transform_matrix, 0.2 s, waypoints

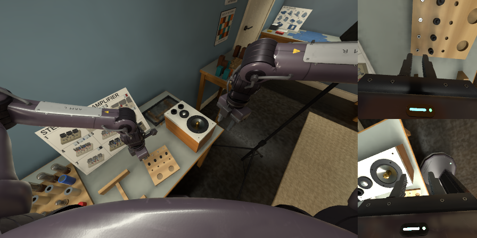R 433 -199 1092, 0 -1 -100, -86 -51 1, 46. L 365 182 899, -1 1 -100, -83 -56 0, 21. Base. Head 0 52. Camera 132 -1 1508, 61 0 -79, 0 -100 0
right matrix: 0.512 -0.859 -0.004 0.433 -0.859 -0.512 -0.005 -0.199 0.003 0.006 -1.000 1.092; gripper: 0.046
left matrix: 0.557 -0.830 -0.006 0.365 -0.830 -0.557 0.008 0.182 -0.010 0.000 -1.000 0.899; gripper: 0.021
base: 0.000 0.000 0.000
head: 0.000 0.906

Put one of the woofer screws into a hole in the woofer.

right matrix: 0.512 -0.859 -0.003 0.432 -0.859 -0.512 -0.004 -0.199 0.002 0.005 -1.000 1.092
left matrix: 0.557 -0.831 -0.002 0.364 -0.831 -0.557 0.005 0.182 -0.006 -0.001 -1.000 0.883
head: -0.003 0.905
